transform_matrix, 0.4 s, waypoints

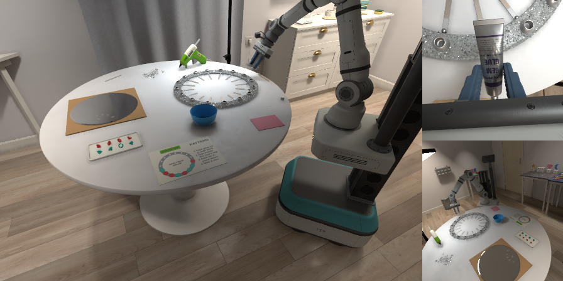R 563 -208 69, 43 28 -86, 74 -65 16, 30. Base. Camera 260 1097 557, 32 -72 -62, -92 -39 -2
matrix: 0.514 0.741 0.432 0.563 0.704 -0.652 0.280 -0.208 0.489 0.160 -0.857 0.069; gripper: 0.030
base: 0.000 0.000 0.000

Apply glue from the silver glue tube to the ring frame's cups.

matrix: -0.023 0.974 0.226 0.544 0.990 -0.010 0.143 -0.183 0.141 0.227 -0.964 0.077; gripper: 0.027
